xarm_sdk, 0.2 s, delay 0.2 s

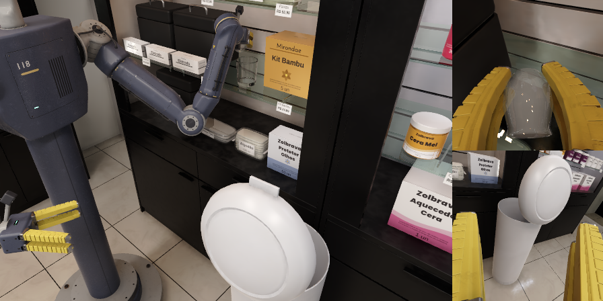R 413 -236 986, 72 69 -7, 69 -71 15, 110. L 414 673 1207, -21 88 -42, 97 25 5, 38. Camera 1032 -555 1586, -42 72 -55, 87 49 -2
right.set_servo_cartesian([412.9, -236.4, 986.5, 115.3, -80.5, 108.8])
right.set_gripper_position(849)
left.set_servo_cartesian([414.2, 673.2, 1207.3, 173.8, -64.9, 110.2])
left.set_gripper_position(291)

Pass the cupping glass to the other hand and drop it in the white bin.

right.set_servo_cartesian([412.9, -236.7, 986.3, 115.3, -80.5, 108.8])
left.set_servo_cartesian([408.0, 652.4, 1209.1, 172.0, -67.6, 110.1])
left.set_gripper_position(217)
